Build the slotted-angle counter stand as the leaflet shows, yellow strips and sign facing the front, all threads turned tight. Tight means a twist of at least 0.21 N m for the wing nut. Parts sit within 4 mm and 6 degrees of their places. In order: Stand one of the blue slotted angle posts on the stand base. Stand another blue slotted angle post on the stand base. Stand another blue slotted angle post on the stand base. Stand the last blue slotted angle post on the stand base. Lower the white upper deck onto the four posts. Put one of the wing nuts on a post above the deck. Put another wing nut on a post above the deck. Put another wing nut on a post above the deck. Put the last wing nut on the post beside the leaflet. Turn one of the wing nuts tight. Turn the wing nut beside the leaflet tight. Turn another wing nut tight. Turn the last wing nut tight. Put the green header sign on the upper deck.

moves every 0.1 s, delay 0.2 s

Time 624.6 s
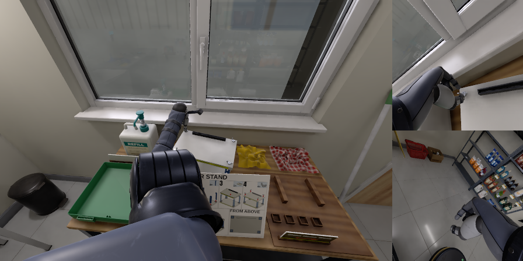C539 R633622244500600499542499409006t515531625i516562625m506544575r491541566l479539559e599558193 L483641433502600501510500401006t515468624i515438625m506457574r490460566l478461559e461616335 E572539

L501501498503441497500
L502500498502441499500e544481524
L502500499502442500500
L501502499500451501500
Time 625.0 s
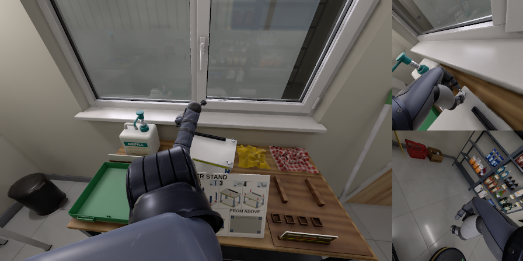C539 R633622244500600499542499409006t515531625i516562625m506544575r491541566l479539559e599558193 L482641432507599510583500444006t515469624i515438625m506457574r490460566l478461559e480617339 E572539

L501505499499460501500
L500506499499465500500
L500506499499484500500
L500505499500513500500
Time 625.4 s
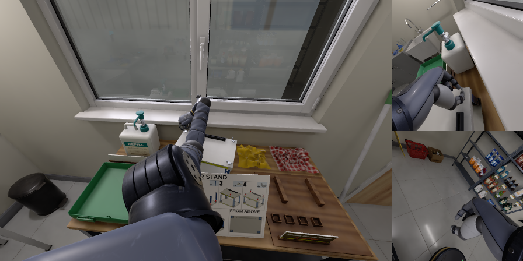C539 R632622244500600499542499409006t515531625i516562625m506544575r491541566l479539559e599559193 L483642432498599513599500513006t515469624i515438625m506457574r490460566l478461559e495604350 E572539

L499505499500532500500
L498503499500542500500
L498502501499551500500
L499502501498557501500e455528471
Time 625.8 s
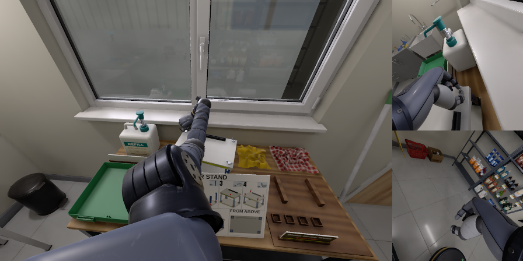C539 R632622244500600499542499409006t515531625i516562625m506544575r491541566l479539559e599559193 L483645432500599513600500499007t515469624i515438625m506457574r490460566l478461559e491611345 E572539

L499501502497558502500t499499500
L500501502496558504500
L501500502496559505500
L502500501498559506500e455492494
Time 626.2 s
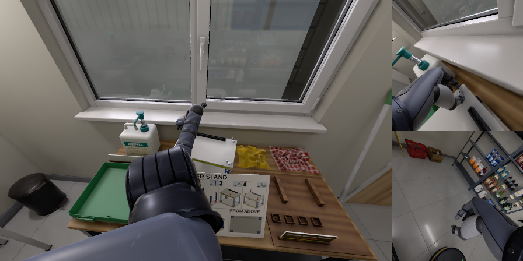C539 R633622244500600499542499409006t515531625i516562625m506544575r491541566l479539559e599559193 L482645433506600507574500433007t516469624i515438625m506457574r490460566l478461559e476619337 E572539

L502500501499559507500
L502500500501558507500
L502500500502557506500
L501500499503555505500t499498500
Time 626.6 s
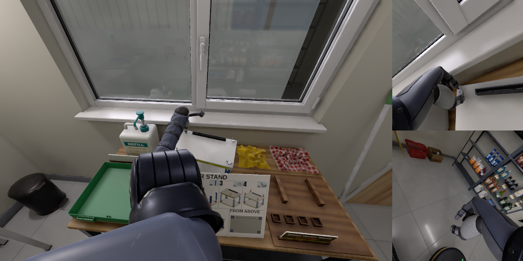C539 R633622244500600499542499409006t515531625i516562625m506544575r491541566l479539559e599559193 L483645433498600500496500400007t515469624i515438625m506457574r490460566l478461559e458615334 E572539

L501500499503554504500
L500500499503553502500e501477522
L500500499503552501500
L500500499502550500500
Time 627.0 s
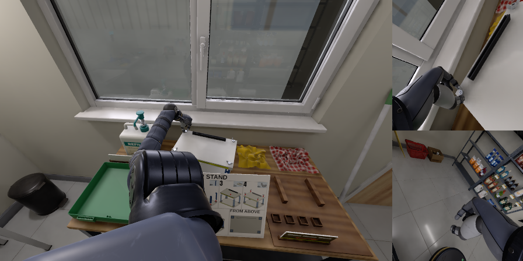C539 R633622244500600499542499409006t515531625i516562625m506544575r491541566l479539559e599559193 L483645432492599508424500435007t515469625i515438625m506457574r490460566l478461559e449606339 E572539

L500500500501533500500t499498499
hold
hold
hold
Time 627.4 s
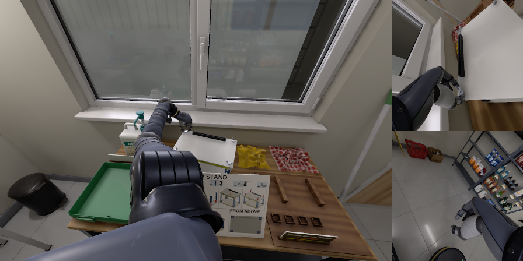C539 R633622244500600499542499409006t515531625i516562625m506544575r491541566l479539559e599559193 L483645432499599515400500495007t516470625i515438625m506457574r490460566l478461559e454595350 E572539

L501498500499480500500e495520484
L502497501498459499500t499497499e492536470
L500495500498449499500t499497499
L500493500497447498500t500499500
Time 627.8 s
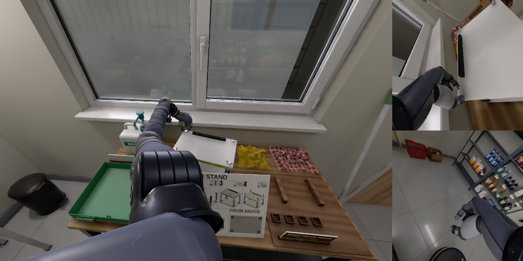C539 R633622244500600499542499409006t515531625i516562625m506544575r491541566l479539559e599559193 L483645432497599513403500477006t515469624i515438625m506457574r490460566l478461559e452602344 E572539

L500492501497446496500t501501500e505522481
L500493502497445495500t501502501e515521487
L500494501497444494500e523519492
L499497500498442493500
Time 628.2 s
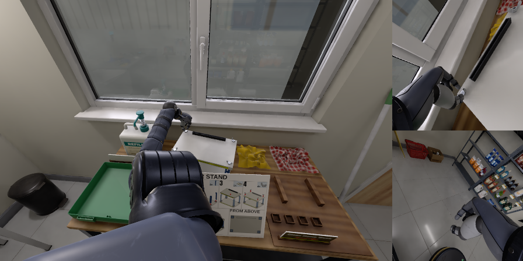C539 R633622244500600499542499409006t515531625i516562625m506544575r491541566l479539559e599559193 L483642433494600506439500421005t514467624i515438625m506457574r490460566l478461559e452610337 E572539

L499499500500441492500
L499501499502441493500
L499501498503441494500
L500501498503441496500
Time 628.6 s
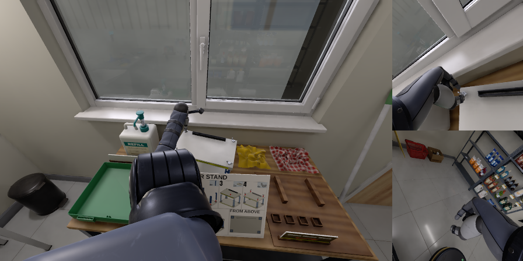C539 R633622244500600499542499409006t515531625i516562625m506544575r491541566l479539559e599559193 L483641433503600501519501402006t515469625i515438625m506457574r490460566l478461559e464617335 E572539

L501501498502441498500e543487521
L502501498502441499500
L501501499501446500500
L501504499500455500500
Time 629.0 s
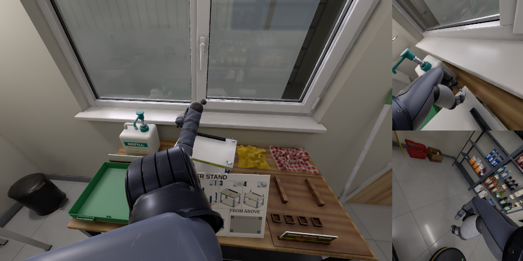C539 R632622244500600499542499409006t515531625i516562625m506544575r491541566l479539559e599559193 L482641432505599512592500461006t515469625i515438625m506457574r490460566l478461559e487614342 E572539

L501506499499462500500
L501506499498470500500
L500505499499496500500
L499505499500522500500
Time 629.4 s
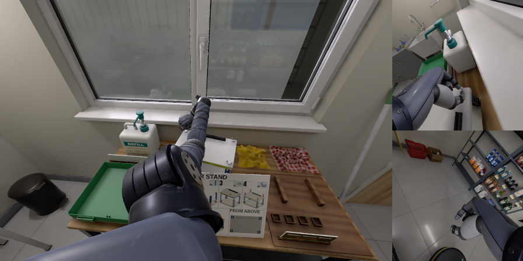C539 R632622244500600499542499409006t515531625i516562625m506544575r491541566l479539559e599558193 L483642432498599514598500519006t515469625i515438625m506457574r490460566l478461559e496603351 E572539

L499506498500536500500
L498503500500546500500
L498502501499554500500e459534469
L499501501497558502500
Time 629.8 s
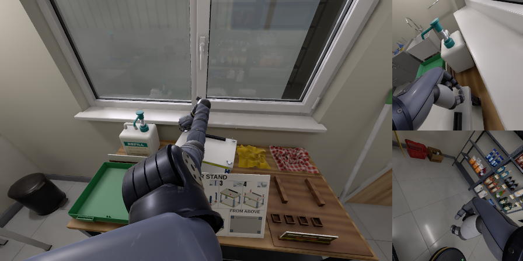C539 R633622244500600499542499409006t515531625i516562625m506544575r491541566l479539559e599558193 L483645432500599513600500501007t515469625i515438625m506457574r490460566l478461559e493608347 E572539

L500501502496559503500t499500499
L500501502496559504500e454504485
L501500502497558505500t498499499
L502500501498558507500t498499500
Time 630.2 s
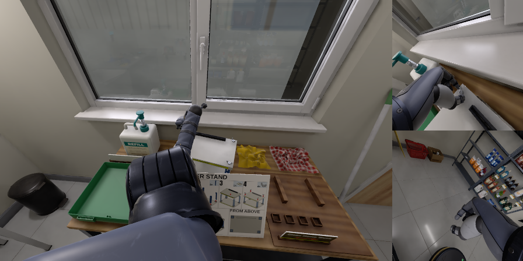C539 R633622244500600499542499409006t515531625i516562625m506544575r491541566l479539559e599559193 L483645433506600506568501427007t516469625i515438625m506457574r490460566l478461559e476619336 E572539

L502500500500559507500
L502500500501558506500
L502500500502556506500t499498500
L501500499503555504500
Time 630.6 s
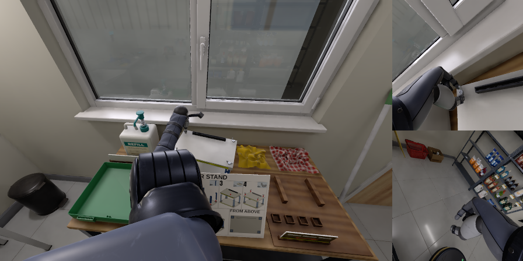C539 R633622244500600499542499409006t515531625i516562625m506544575r491541566l479539559e599559193 L483645433497600501488500401007t515469624i515438625m506457574r490460566l478461559e458616334 E572539

L500500499503554503500
L500500499503553501500
L500500499502552500500
L500499500501536500500
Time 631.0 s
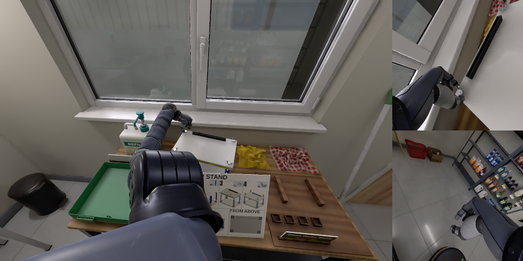C539 R633622244500600499542499409006t515531625i516562625m506544575r491541566l479539559e599559193 L483645432493599509419500441007t515469625i515438625m506457574r490460566l478461559e449606340 E572539

L501497500500497500500e505507498
L501496500499464500500t498497499e499531476
L500494500498449498500e498534471
L500492501497446497500t500499499e501525477
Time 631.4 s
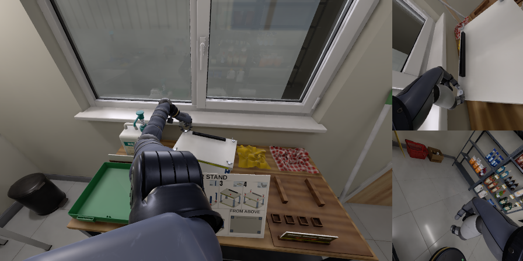C539 R633622244500600499542499409006t515531625i516562625m506544575r491541566l479539559e599559192 L483645432497599513402500479008t516470625i515438625m506457574r490460566l478461559e452599346 E572539

L500492502497446496500t501501500e507521483
L500493502497445495500e515519489
L499495501498443494500e524519493
L498497501500442493500
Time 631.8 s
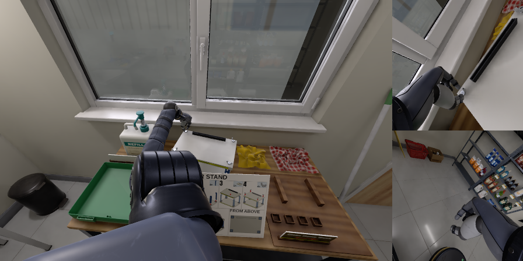C539 R633622244500600499542499409006t515531625i516562625m506544575r491541566l479539559e599559193 L483642433494600504444500417005t514467624i515438625m506457574r490460566l478461559e453611337 E572539

L499499500501441493500
L499500498502441493500
L499500498503441495500
L500501498503441497500
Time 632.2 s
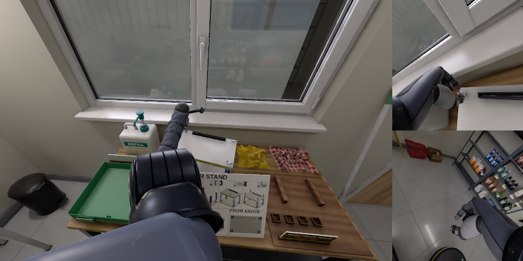C539 R633622244500600499542499409006t515531625i516562625m506544575r491541566l479539559e599559193 L483641433504600501526500403006t515468624i515438625m506457574r490460566l478461559e466618335 E572539

L501500498503441498500e543484522
L501500499502441500500
L501501499501448501500
L501504499500458501500
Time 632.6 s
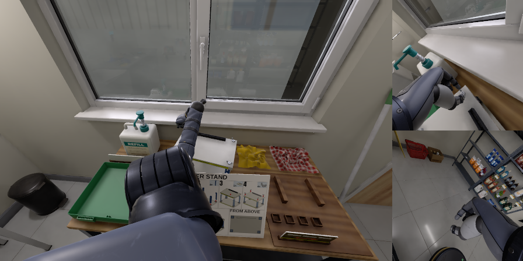C539 R633622244500600499542499409006t515531625i516562625m506544575r491541566l479539559e599558193 L483641432506599511590499457006t515468624i515438625m506457574r490460566l478461559e484616340 E572539

L501506500499464501500
L500507499498476500500t500499500i500501500
L500509498499504500500t501492498i501506498m500500499r500500498l501500499
L499506500501527500500t501484495i502515495m500500497r500500497l501500497
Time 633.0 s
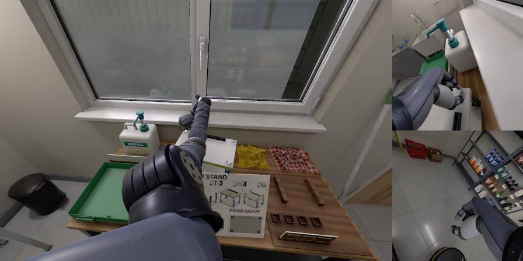C539 R632622244500600499542499409006t515531625i516562625m506544575r491541566l479539559e599559193 L482642433496599514597501523005t515468624i516440625m506457574r490460566l478461559e497601352 E572539

L499505499500536500500t502479493i504520492
L499503499499539500500i503518493m500500497r500500497
L500503500499541500500t499491496m500500497r500500497l500500498e470528474
L501502502498542500500t497512504i498494502m500500503r500500502l500500502
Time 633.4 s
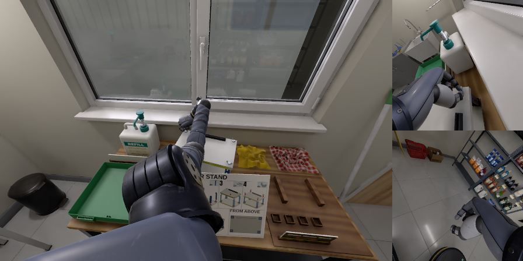C539 R633622244500600499542499409006t515531625i516562625m506544575r491541566l479539559e599559193 L482644432499599513600501499000t518457621i517444624m506457572r491460564l479461557e494609347 E572539

L502502502498539501500t498512504i499495502m500500502r499499504l500500502
L502501502499524500500i499494502l500500503
L504502502499510500500t498511503m500500502r500500502l500500502
Lt497513503i499494501
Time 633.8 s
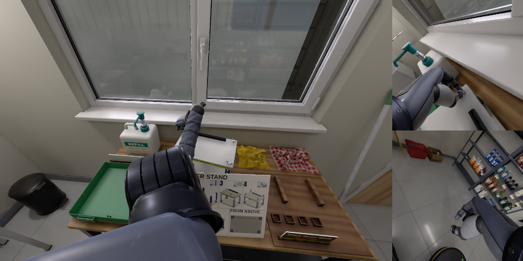C539 R633622244500600499542499409006t515531625i516562625m506544575r491541566l479539559e599559193 L482645432505599509583501445000t517457622i516443624m506457572r490460564l479461558e481619338 E572539

L504502501t496515504i499494502
L501501501500500500500t496517504i499493502
Lt495519504
Lt495520504
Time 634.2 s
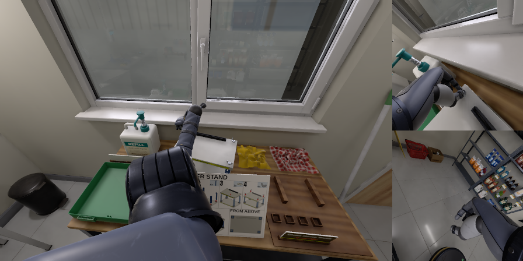C539 R633622244500600499542499409006t515531625i516562625m506544575r491541566l479539559e599559193 L482645432505600508579501438000t518457622i516442624m506457574r490460566l479461560e480619337 E572539

Lt496520503
Lt497520503i500502499
L505503497499507500500t497521503i500503499
L508504497497522500500t497521503
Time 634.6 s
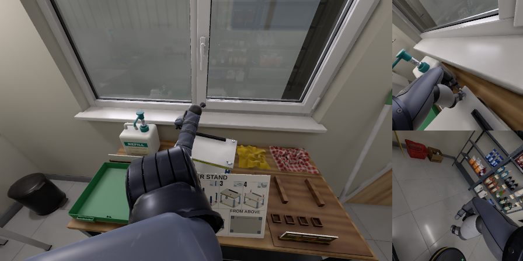C539 R633622244500600499542499409006t515531625i516562625m506544575r491541566l479539559e599559193 L481645432505599509579501439000t515461623i515436626m506457574r490460566l479461560e480619337 E572539

L509505496496535501500t497523504
L508505496496541503500t497524504i500502500
L506505496497539504500t497526504
L504505495498532503500t497529504i500502499
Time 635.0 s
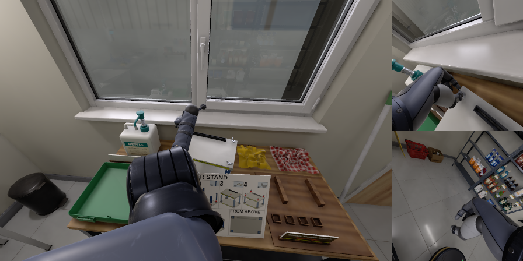C539 R633622244500600499542499409006t515531625i516562625m506544575r491541566l479539559e599559192 L482645433506600504554500416000t515460622i515438626m506457574r490460566l479461560e472619334 E572539

L503505495498522502500t499528504i500501500
L501499500500511501500t502495500
R499500501 L499500500t502483499
R499500501 Lt502481498
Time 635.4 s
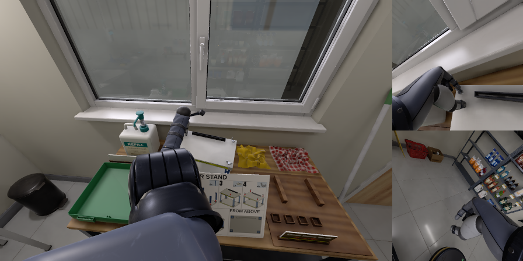C539 R632622244500600499542499409006t515531625i516562625m506544575r491541566l479539559e599559193 L482646432502600500517499401025t512488627i515438626m506457574r490460566l479461560e465619334 E572539

R500500501 Lt501488498i500502499
L499499499
hold
L500498500
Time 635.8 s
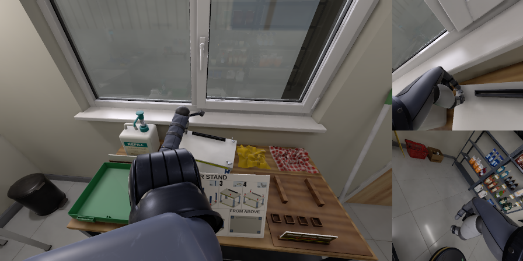C539 R632622244500600499542499409006t515531625i516562625m506544575r491541566l479539559e599559193 L482646432502600500516499401006t514469625i515439626m506457574r490460566l479461560e465619333 E572539

R500500499 L500495500
L500491500500499500500
R500500498 L501488501501495500500
L500487501501485498500
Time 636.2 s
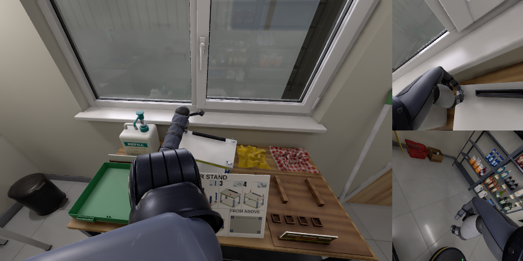C539 R633622244500600499542499409006t515531625i516562625m506544575r491541566l479539559e599559193 L482645432502600500516499401003t515467625i516440625m506457574r490460566l479461560e464618333 E572539

L500491500502468496500e519501506
L499495499502453495500i500499500e530501508
L500498499503446496500e538497512
L501500499504444497500
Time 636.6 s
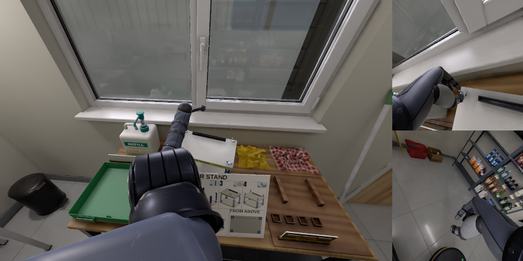C539 R633622244500600499542499409006t515531625i516562625m506544575r491541566l479539559e599559193 L482640432505600502539500408003t515467625i516441625m506457574r490460566l479461560e469618335 E572539

L501500498503443499500
L501500498502445500500
L501499499501449501500
L501499500500458501500
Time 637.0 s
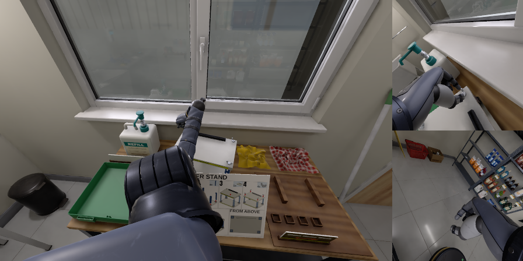C539 R632622244500600499542499409006t515531625i516562625m506544575r491541566l479539559e599559193 L482640432505599512594499465003t515466625i516440625m506457574r490460566l479461560e486615342 E572539

L501499500499470500500
L500499499499482500500
L500499499500492500500
hold
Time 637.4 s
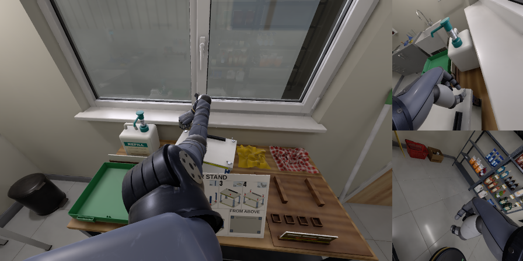C539 R632622244500600499542499409006t515531625i516562625m506544575r491541566l479539559e599559193 L482640432497599513596500526003t515466625i516440625m506457574r490460566l479461560e498600353 E572539

hold
hold
hold
hold
L499500500
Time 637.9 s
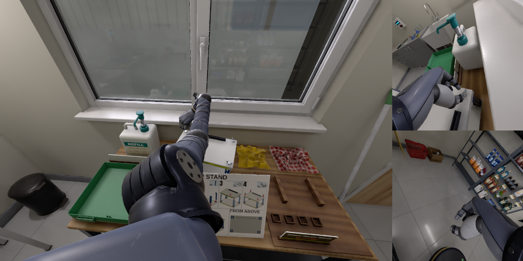C539 R633622244500600499542499409006t515531625i516562625m506544575r491541566l479539559e599559193 L483640432496599513594500533003t515466625i516440625m506457574r490460566l479461560e498597354 E572539

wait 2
L500500500
hold
L500500500
L501504501500502500500
L501508501500503500500
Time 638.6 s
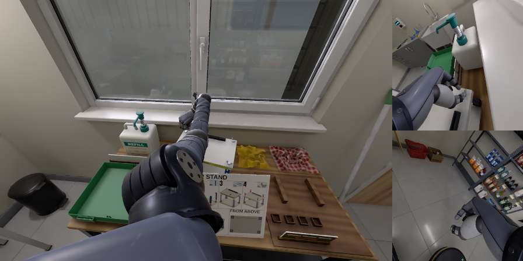C539 R633622244500600499542499409006t515531625i516562625m506544575r491541566l479539559e599559193 L482640432496599512594500533003t515466625i516440625m506457574r490460566l479461560e498597354 E572539

L501511501499505500500
L500510501498507500500
L499507501497512499500
L499504500495517499500
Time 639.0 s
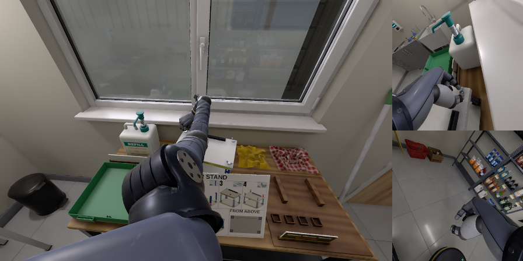C539 R633622244500600499542499409006t515531625i516562625m506544575r491541566l479539559e599559193 L483644433497599512596500527003t515466625i516440625m506457574r490460566l479461560e498598354 E572539

L499501501493523499500
L500500502492528500500
L500500501494532500500
L499500499498534500500
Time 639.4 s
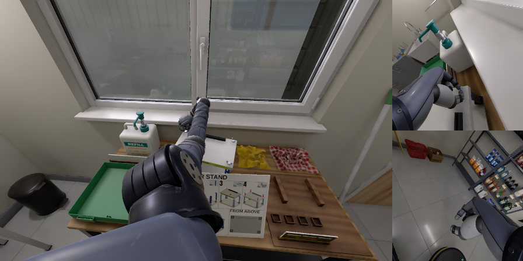C539 R633622244500600499542499409006t515531625i516562625m506544575r491541566l479539559e599559193 L483645433500600502600500494004t515467625i516439625m506457574r490460566l479461560e494604350 E572539

L499500499500534500500i500502500e473527478
L498500499500533500500
L499500499500522500500
L499500499500509500500t495499499i500503500
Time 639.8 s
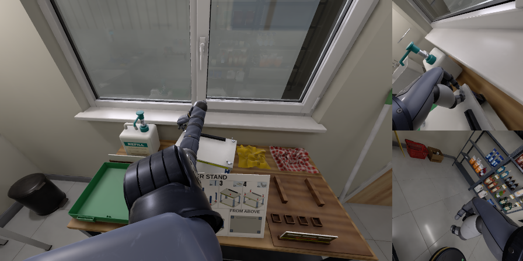C539 R632622244500600499542499409006t515531625i516562625m506544575r491541566l479539559e599559193 L482645432500600500588500452005t518468625i515438626m506457574r490460566l479461560e487612344 E572539

Lt493498499
L500501500
L500501500500501500500t492498499i501503499
L500501500500511500500t491497499
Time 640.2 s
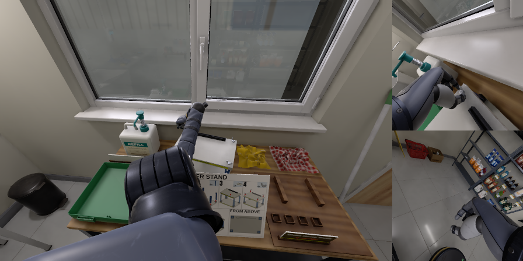C539 R632622244500600499542499409006t515531625i516562625m506544575r491541566l479539559e599559193 L482645432500600500580500440005t519468625i515438626m506457574r490460566l479461560e482615341 E572539

L499501501500524500500t491497498i501504498
L498500500500531500500t490497498
L497500500500532500500
L497500500500523500500t489496498
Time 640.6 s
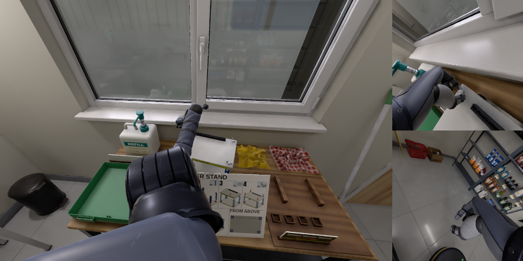C539 R632622244500600499542499409006t515531625i516562625m506544575r491541566l479539559e599559193 L482645433500600500565500424005t518468625i515439626m506457574r490460566l479461560e479617339 E572539

L498500500
Lt487495498i501504499
L498500500t486495498
L498500500500502500500t486494498i501505499
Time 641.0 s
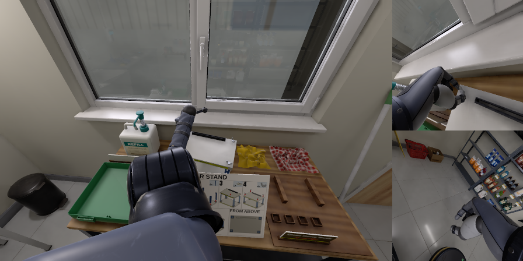C539 R632622244500600499542499409006t515531625i516562625m506544575r491541566l479539559e599559193 L482645432499600500544500410006t519468624i515439625m506457574r490460566l479461560e472619335 E572539

L499500501500513500500t485494498
L501500502500526500500t484493497
L501500502500534499500t484493497
L500500502500536499500t483493497
L500500502500537500500t483493496i501506498
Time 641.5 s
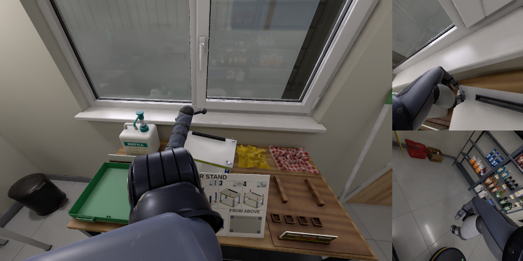C539 R632622244500600499542499409006t515531625i516562625m506544575r491541566l479539559e599559193 L482645433499600500521500402005t518468625i515438626m506457574r490460566l479461560e466619334 E572539

L500500503500537500500t482493496i501507498
L499501503500537499500
L499500503501537499500t480492495
L500500503501537500500t478492495i501508498
